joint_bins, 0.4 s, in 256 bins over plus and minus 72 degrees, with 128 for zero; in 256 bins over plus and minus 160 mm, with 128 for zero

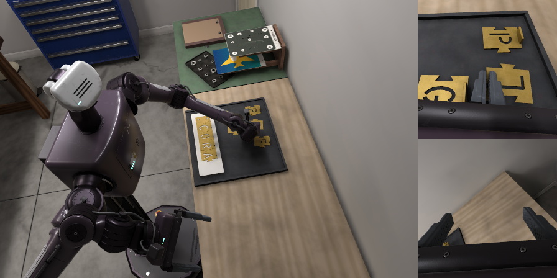R joints 74 107 -21 143 -74 14 -14, 404 -309 1432, 79 11 -60, -20 -88 -42, 110. L joints 26 35 -42 68 -17 -93 -48, 513 441 930, -1 76 -65, 100 2 0, 3. Torso joints 918. Base. Camera 523 -518 2194, -13 56 -82, 99 8 -10

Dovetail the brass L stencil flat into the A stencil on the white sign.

129 128 128 128 128 128 128 255 118 142 133 157 120 128 123 1 128 128 128 128
